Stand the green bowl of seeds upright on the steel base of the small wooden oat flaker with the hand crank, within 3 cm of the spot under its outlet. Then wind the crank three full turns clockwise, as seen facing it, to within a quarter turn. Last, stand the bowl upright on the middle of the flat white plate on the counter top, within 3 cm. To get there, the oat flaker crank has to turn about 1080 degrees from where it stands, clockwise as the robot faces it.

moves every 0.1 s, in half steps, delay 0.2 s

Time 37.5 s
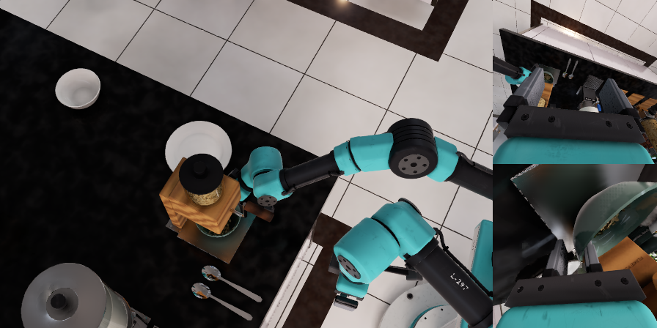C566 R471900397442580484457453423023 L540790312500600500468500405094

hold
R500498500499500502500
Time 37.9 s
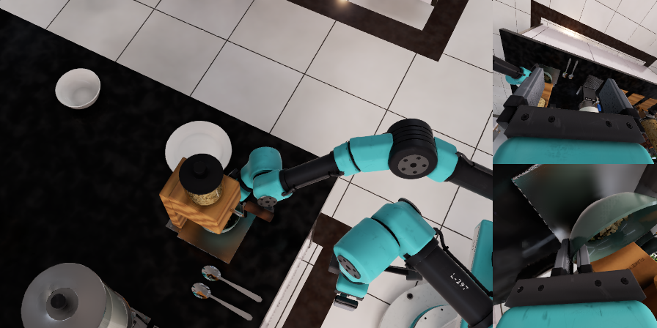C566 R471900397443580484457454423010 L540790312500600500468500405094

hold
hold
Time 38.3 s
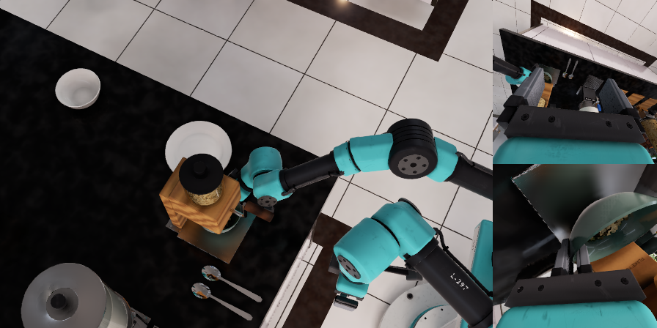C566 R471900397442580484457453423010 L540790312500600500468500405094

R500496500
hold
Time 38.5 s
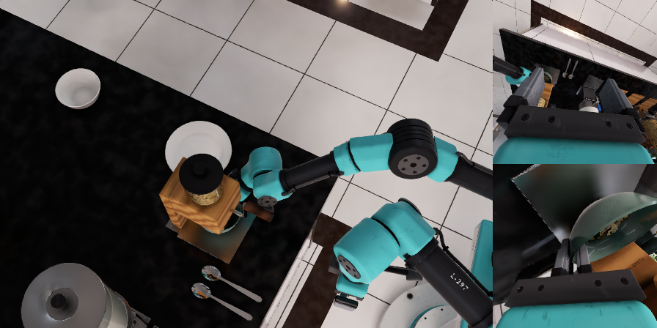C566 R471900397442580484457453423010 L540790312500600500468500405094

hold
hold
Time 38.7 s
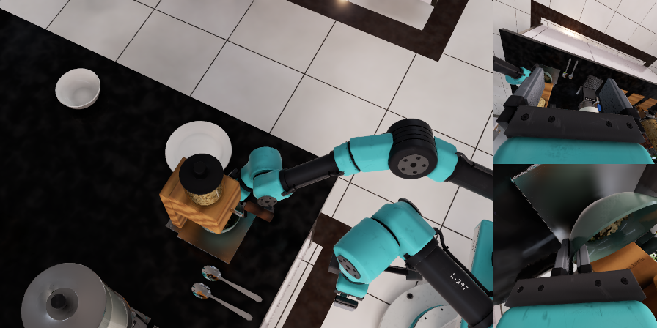C566 R471900397442580484457453423010 L540790312500600500468500405094

R506492508
R513484522
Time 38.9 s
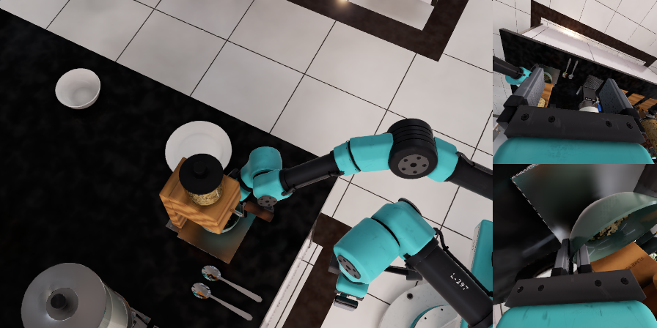C566 R471900397442580484457453423010 L540790312500600500468500405094

R524482545
R534484567
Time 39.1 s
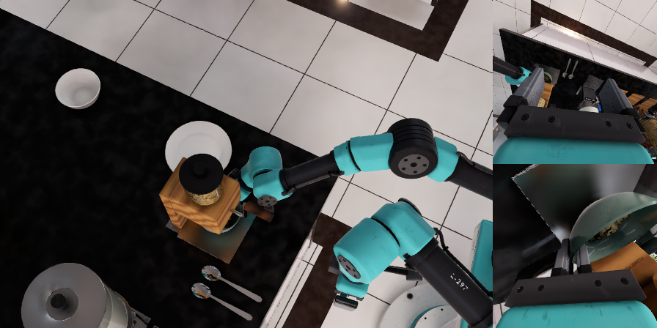C566 R472900398442580484457454423010 L540790312500600500468500405094

R544484583
R543484591500504500500
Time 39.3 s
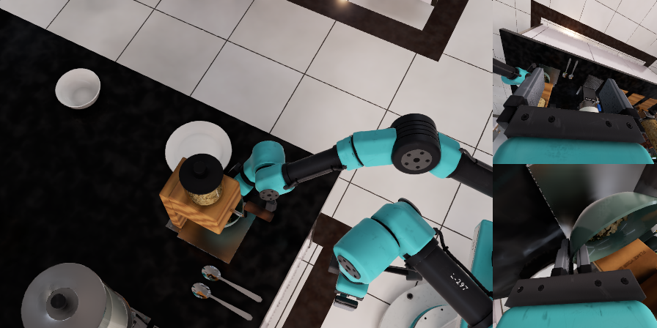C566 R474898402442580484457453422010 L540790312500600500468500405094

R529482594498514499500
R511478591497524500500
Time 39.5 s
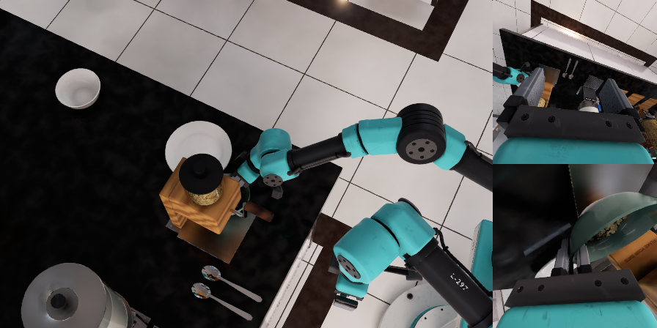C566 R479896411442580484457453423010 L540790312500600500468500405094

R485476572499530502500
R467480551500534500500
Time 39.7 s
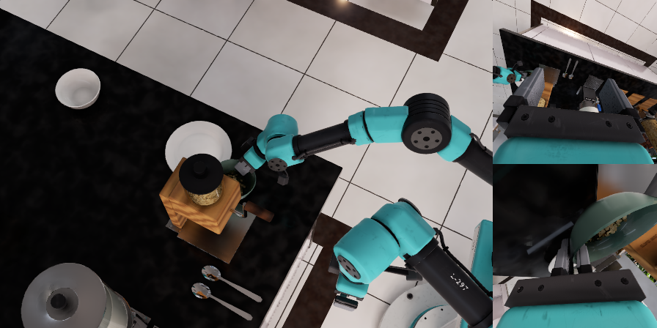C566 R483895421442580486453453425010 L540790312500600500468500405094

R457486537500536500500
R454486537500538503500
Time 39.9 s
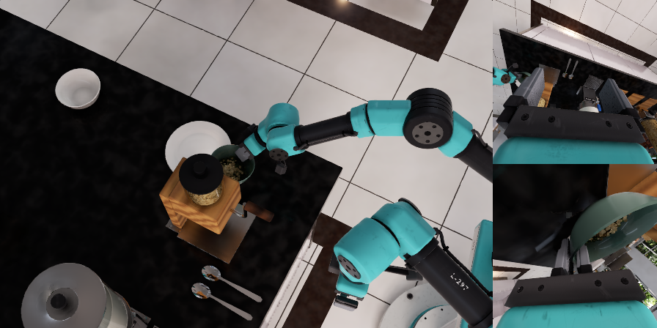C566 R482892430440580493445453431010 L540790312500600500468500405094

R451492535500538503500
R451496535502536501500
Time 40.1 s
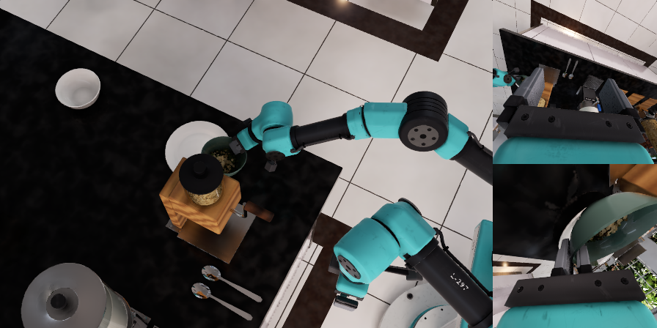C566 R477890435441580501436453439010 L540790312500600500468500405094

R453508533502530501500
R455518530500524503500
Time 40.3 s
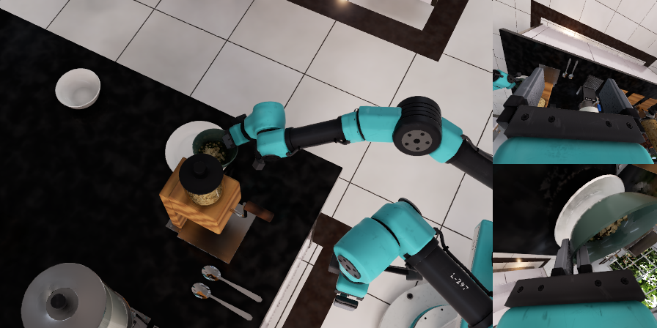C566 R472889439441580510428453449010 L540790312500600500468500405094

R466524521499514502500
R481522513
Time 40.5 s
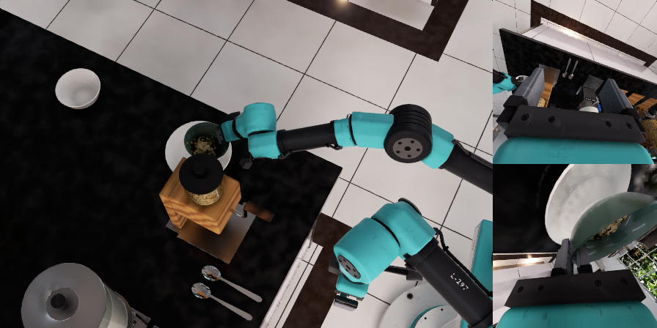C566 R467890443443580517422454458010 L540790312500600500468500405094

R490512505
hold
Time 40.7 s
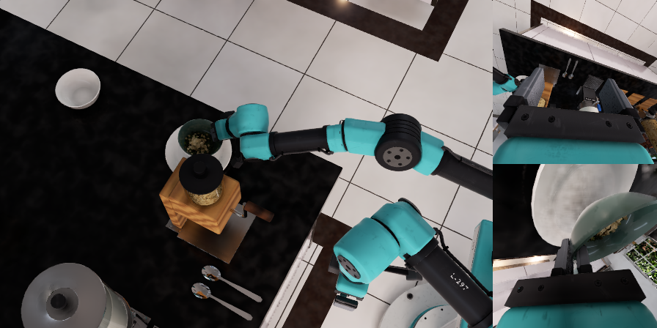C566 R464893446444580520420453463010 L540790312500600500468500405094

R498498499500500503500
hold
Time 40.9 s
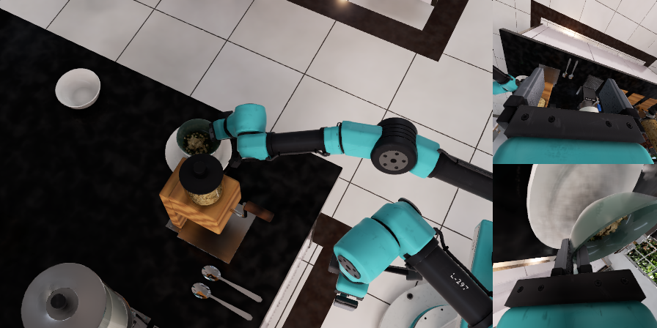C566 R463895446444580520420453463010 L540790312500600500468500405094

hold
hold
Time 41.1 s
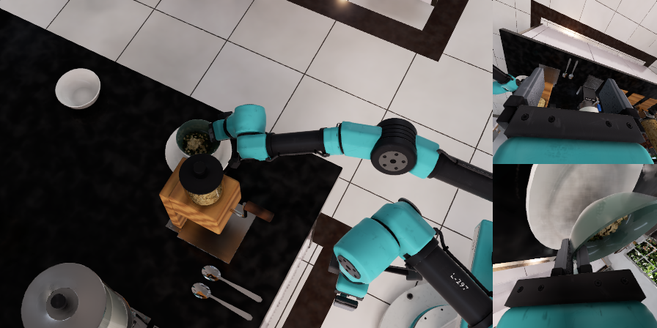C566 R462894446444580520420453463010 L540790312500600500468500405094

hold
hold
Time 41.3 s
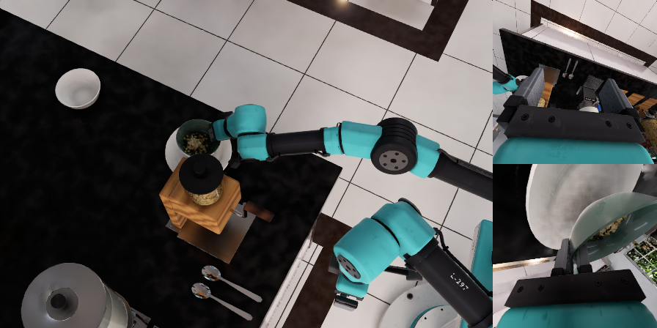C566 R462894446443580520420453463010 L540790312500600500468500405094

hold
hold
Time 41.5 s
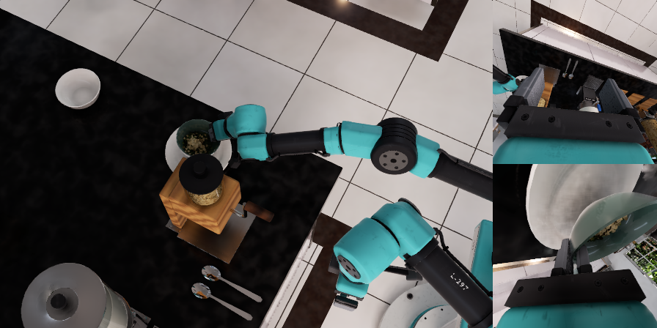C566 R462894446443580520420453463010 L540790312500600500468500405094

R498508499
R498516496
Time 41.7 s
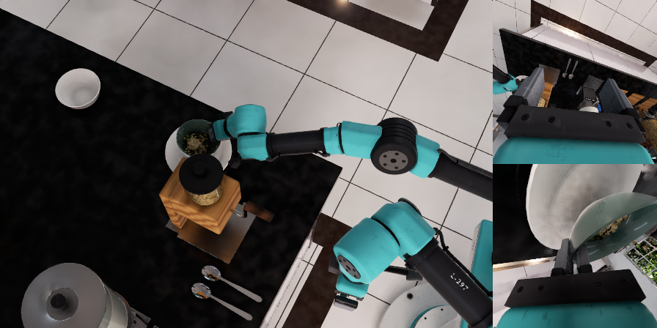C566 R462895446443580520420453463010 L540790312500600500468500405094

R498518496
R498514496
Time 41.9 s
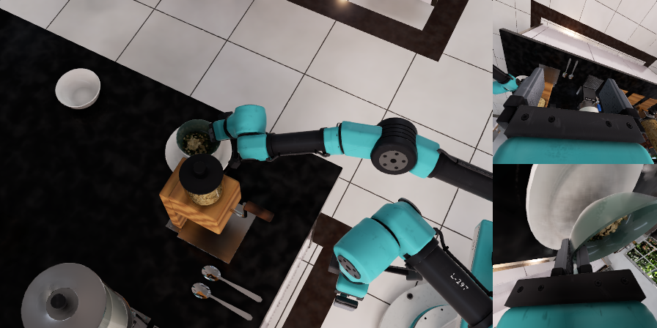C566 R462895446443580520420453463010 L540790312500600500468500405094

R498510496
hold
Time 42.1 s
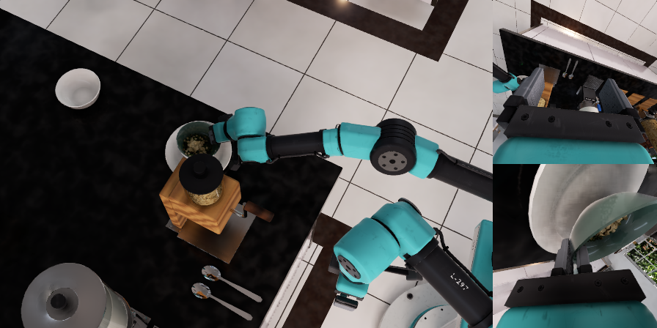C566 R462897446443580520420453463010 L540790312500600500468500405094

hold
R500500500500500500535
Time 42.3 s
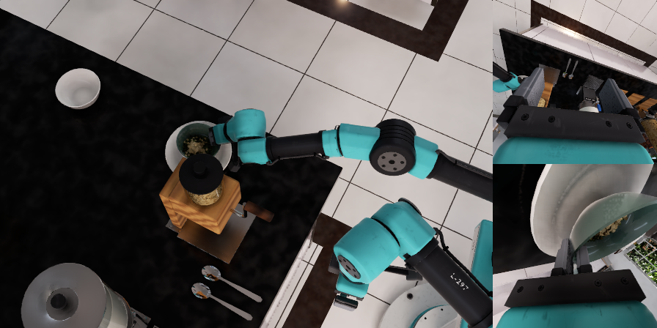C566 R462899445443580521420453463010 L540790312500600500468500405094

hold
hold
